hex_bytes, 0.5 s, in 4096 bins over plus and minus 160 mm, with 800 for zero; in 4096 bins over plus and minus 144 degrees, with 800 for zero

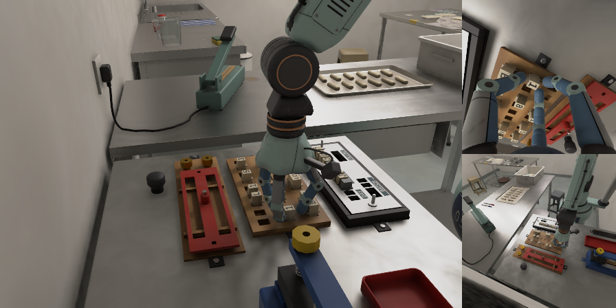R 77 390 536, 0 100 0, -98 0 -18, 26, tips 0 -33 147, 13 8 146, -13 8 147. Base. Camera 420, -2 46 89, 100 3 0

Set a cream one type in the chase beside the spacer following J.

800800800800800800FFF80087E80A7877B67D48827AE7B8800800800
